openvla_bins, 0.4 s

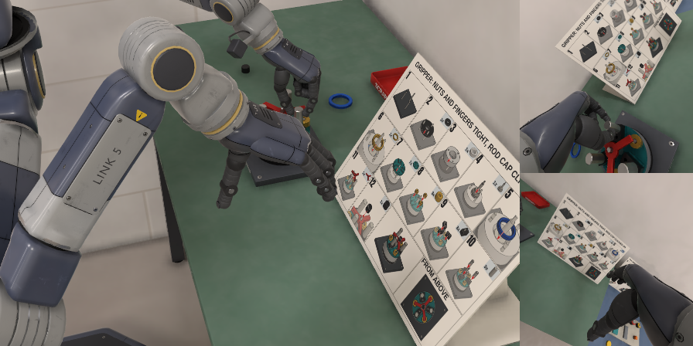R 15 20 820, 2 77 64, 96 -19 20, 96, tips 15 -12 123, 21 106 124, 4 106 125, -13 107 122, -28 104 102. L 73 -119 1299, 4 77 63, -97 -12 21, 4, tips 15 -33 124, 16 -61 125, 6 -44 67, -10 -40 59, -21 -40 54. Base. Camera 865, -2 -77 -64

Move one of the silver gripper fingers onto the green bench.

128 128 128 128 128 128 255 128 128 128 128 128 128 128 128 128 128 128 128 128 128 128 127 104 108 128 128 128 0 128 128 128 128 128 128 128 128 126 128 127 127 128 127 126 128 128 128
